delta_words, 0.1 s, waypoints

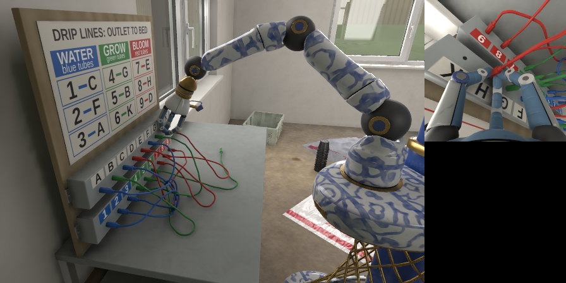R -167 357 918, -45 89 10, -1 10 -99, 6, tips 0 -15 146, 7 9 145, -3 7 143. Base. Camera 529, 0 40 92, 100 0 0

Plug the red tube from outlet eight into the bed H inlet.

R left 1 down 1 near 2 tipaway 0 close 6t500503499i496497498m502498498 B500500500
